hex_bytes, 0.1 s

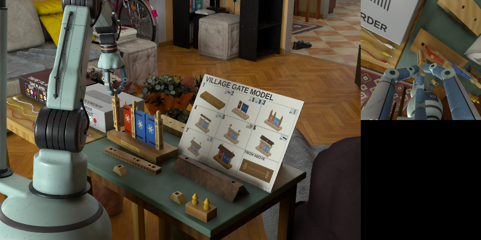R -253 611 1769, 5 100 -4, 69 -6 -72, 10, tips 0 -13 146, 12 6 146, -12 5 146. Base. Camera 812, 0 38 92, 100 1 0

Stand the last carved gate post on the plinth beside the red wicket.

800800800800800800FFF800800800800800800800800800800800800
